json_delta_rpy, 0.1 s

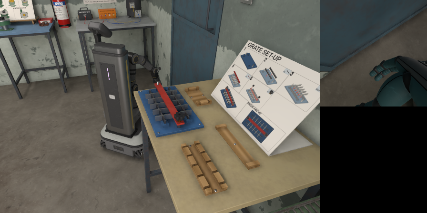R 450 -92 413, 67 39 -64, -27 -67 -69, 57, tips 13 5 105, 20 74 106, 6 74 105. Base. Camera -1284 -801 1408, 77 30 -57, 37 -93 -1

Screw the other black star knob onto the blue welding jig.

{"arm": {"position": {"x": 2.8, "y": -0.8, "z": -1.0}, "rotation": {"roll": -0.6, "pitch": 0.0, "yaw": 0.5}}}
